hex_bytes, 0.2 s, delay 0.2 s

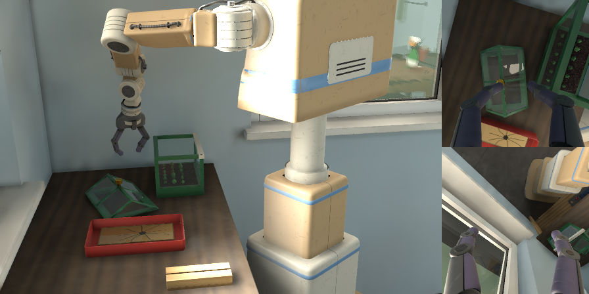R 335 268 1826, 0 100 0, -66 0 -75, 126, tips 0 -74 146, 0 74 147. L -301 562 1545, -14 95 27, 89 0 46, 42, tips 0 29 146, 0 -29 147. Base. Camera 1490, 0 34 94, 100 1 0

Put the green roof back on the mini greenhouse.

7FC8048008008008000008008008008008008007A47B08FA8188057E8AC4800800800800800800800800800
